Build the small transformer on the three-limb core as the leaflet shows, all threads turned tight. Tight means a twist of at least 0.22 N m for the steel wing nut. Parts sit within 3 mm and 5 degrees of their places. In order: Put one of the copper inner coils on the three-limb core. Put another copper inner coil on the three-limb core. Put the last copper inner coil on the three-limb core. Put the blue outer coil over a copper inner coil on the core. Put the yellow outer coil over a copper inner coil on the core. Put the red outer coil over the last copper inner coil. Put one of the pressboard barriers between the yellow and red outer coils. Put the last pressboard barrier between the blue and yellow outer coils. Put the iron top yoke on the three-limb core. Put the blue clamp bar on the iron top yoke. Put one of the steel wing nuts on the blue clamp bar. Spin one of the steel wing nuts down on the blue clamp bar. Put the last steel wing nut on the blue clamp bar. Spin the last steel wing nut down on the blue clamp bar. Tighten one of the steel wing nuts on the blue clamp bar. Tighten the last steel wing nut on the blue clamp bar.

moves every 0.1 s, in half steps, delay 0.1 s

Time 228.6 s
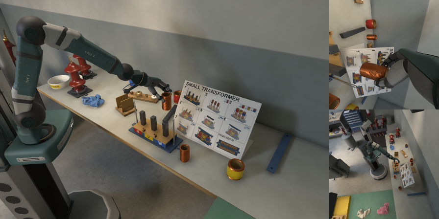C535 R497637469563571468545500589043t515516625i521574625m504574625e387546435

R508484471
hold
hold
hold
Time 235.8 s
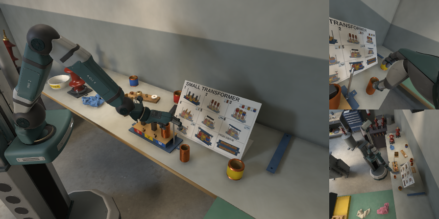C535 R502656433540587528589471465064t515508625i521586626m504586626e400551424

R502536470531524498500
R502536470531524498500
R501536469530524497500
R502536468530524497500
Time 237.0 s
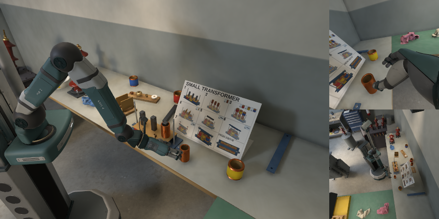C535 R504675418562562549562500421064t515508625i521586626m504586626e417564418

hold
hold
R508508506
R517518515500498500500
R530534529500494500500
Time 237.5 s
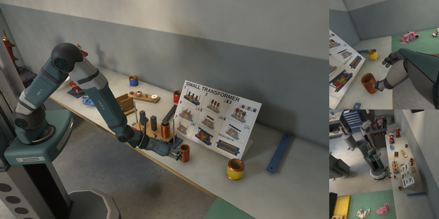C535 R505676419562562549562500422064t515508625i521586626m504586626e417565418

R538544538500492500500
R543548540500492500500
R538544535500494500500
R529532528500494500500
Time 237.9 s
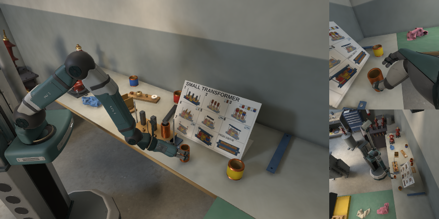C535 R514686427558562552567500425064t515508625i521586626m504586626e427575421

R519520518
R508510509
hold
hold
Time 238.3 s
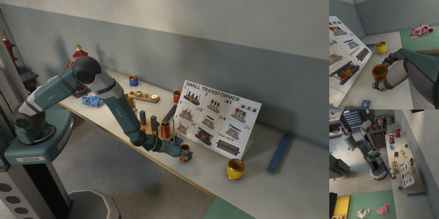C535 R516689430558562553568500427064t515508625i521586626m504586626e429578422

R500498500
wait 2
Rt500503500i500496500m500495500
hold
Ri500495500m500495500
Rt500503500i500495500m500495500
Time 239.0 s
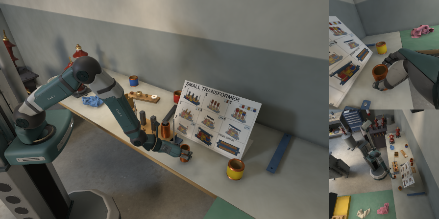C535 R517688430558562553568500427059t515510625i521584626m504583626e429578422

Ri500495500m500495500
Rt500503500i500495500m500494500
Rt500503500i500495500m500494500
Rt500503500i500495500m500494500
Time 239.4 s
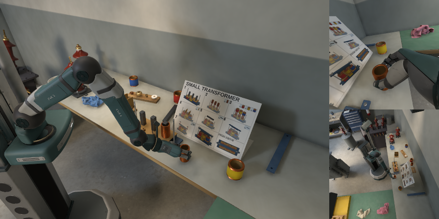C535 R517688430558562553568500427049t515513625i521577626m504576626e429578422

Rt500504500i500499500m500499500
Rt500500499i500499500m500499500
Rt500506499i500497499m500498499
Rt500510499i500493499m500495499
Rt501514498i500491498m500494498
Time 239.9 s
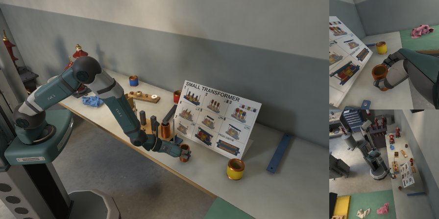C535 R517688430558562553568500427044t515515624i521574625m504574626e429578422

hold
Rt501514498i499491498m500494498
Ri499491499
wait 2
R500482500
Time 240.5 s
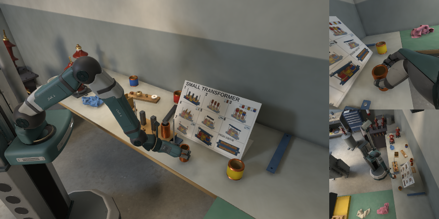C535 R516688430558562553568500427043t515515624i521573625m504573625e429578422

R500464500
R496436498
R487416498
R482402498
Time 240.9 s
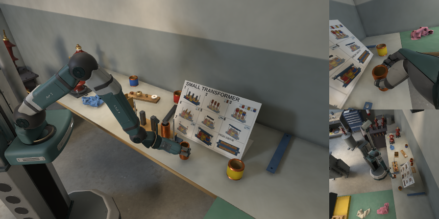C535 R516682430558562553568500426043t514515624i521573626m504573625e425573422

R479398498
R479398498
R480402499
R483422499
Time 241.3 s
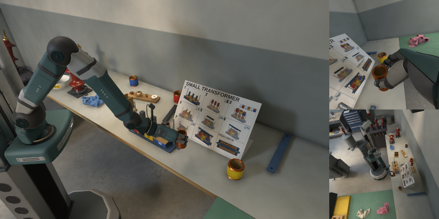C535 R512659429558562553567500426043t514515624i521573626m504573625e407556422

R489446500
R494474500
R499490501
hold
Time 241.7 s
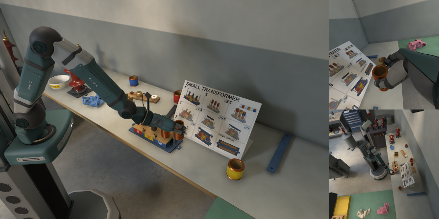C535 R510650429558562553567500426043t514515624i521573626m504573625e402552422

R500498500501500499500
hold
hold
hold
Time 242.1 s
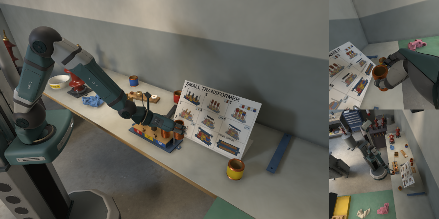C535 R510650429558562553567500426043t514515624i521573626m504573625e402552422

B497500503
B488500510
B475500521
R494494503 B461499533
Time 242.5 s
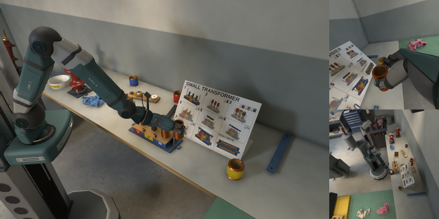C535 R507650431557562554568500427043t514515624i521573626m504573625e397552424

Rt503514498i500491498m501495499 B450498544
R496496501 B442497550
B437497553
R497498500 B434497554
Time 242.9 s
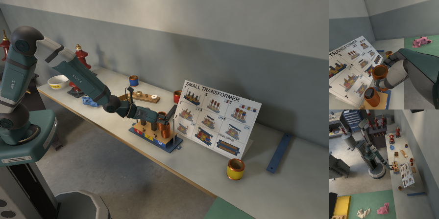C535 R483650451550562561577500437043t515515624i521573625m504573625e374552429

B435497553
B440497550
B448498544
B458498535
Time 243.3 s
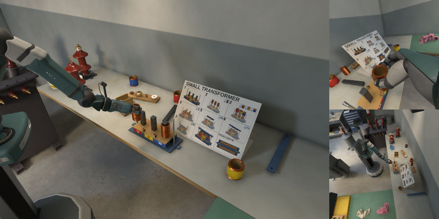C535 R451650468540561568586500449043t515515624i521573625m504573625e348552430

R501498499 B470499525
B483499514
R504500499
hold
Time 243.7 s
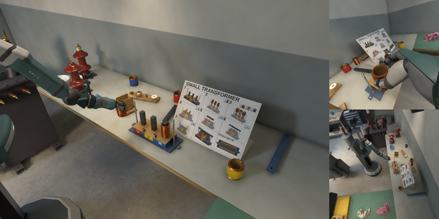C535 R437649474536561570589500454043t515515624i521573625m504573625e339552430

hold
hold
hold
hold
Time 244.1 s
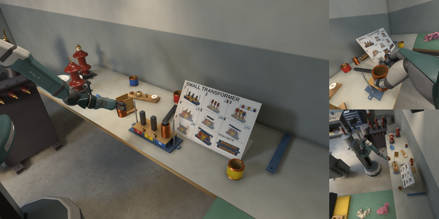C535 R438650474536562570589500454043t515515624i521573625m504573625e339552430

R517496509
R535494520
R563492535499498499500
R582492544499496499500
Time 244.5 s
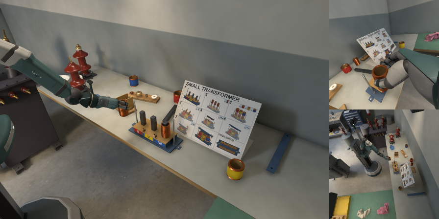C535 R443649476535562570589500455043t515515624i521573625m504573625e343555431

R592490548500496497500
R588496547
R560512532
R528526512
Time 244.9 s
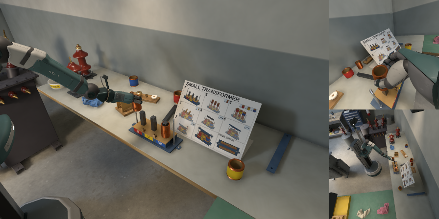C535 R461649487534562571590499457043t515515624i521573625m504573625e353564436

R506520500
R500506497
hold
Rt503515498m500495499
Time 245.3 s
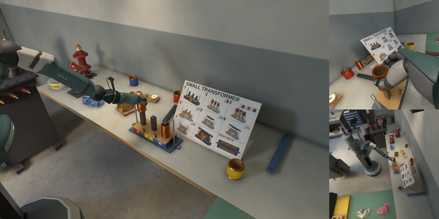C535 R462652487534561571590499457043t515515624i521573625m504573625e354566437

hold
hold
R500498500
hold
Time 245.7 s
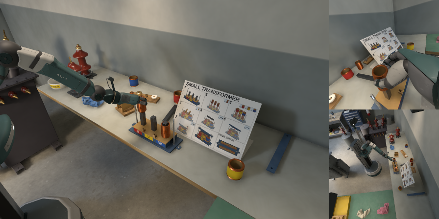C535 R462652487535561571590499457043t516515624i521573625m504573625e355566437

hold
hold
R499500499496498501500
R500504500491496505500
R500514500494498505500
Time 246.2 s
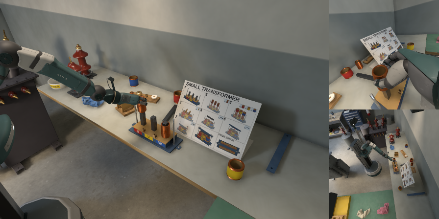C535 R463653487533564570591499458043t516515624i521573625m504573625e355566437

R500526500
R499538499
R499546499
R499558499
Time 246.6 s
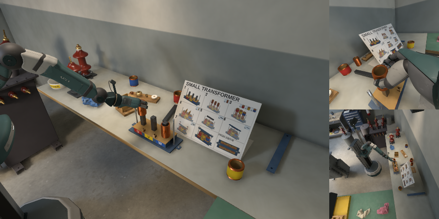C535 R463660487532565569591500458043t516515624i521573625m504573625e358570438

R500566500
R500562500
R499552499
R499536499
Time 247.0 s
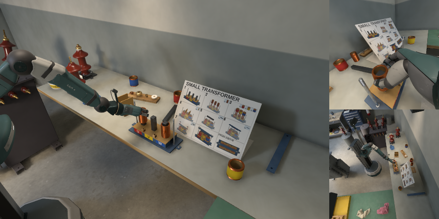C535 R463673487532565569591500458043t516515624i521573625m504573625e363577440

R499524499
R499512499
hold
hold
